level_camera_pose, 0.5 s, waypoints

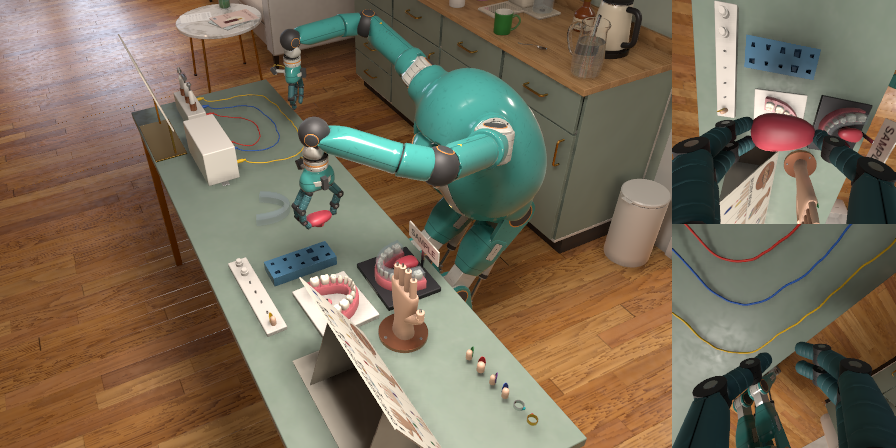R -191 1089 2040, -1 100 0, 22 0 98, 25, tips 0 -22 146, 12 20 147, -12 20 147. L -82 970 1229, -1 100 -1, 84 1 54, 63, tips 0 40 145, 12 -41 147, -12 -39 147. Base. Camera 2039, -3 63 78, 100 4 0
R452772760499600500522500598025t500500500i500500500m500500500 L480743557499600499584501554063t500500500i500500500m500500500 B500500500

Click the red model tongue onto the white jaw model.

R452772760499600500522500598026i500499500m500501500 L480743557500600500584500554048t500469491i500526495m500525495 B490463486
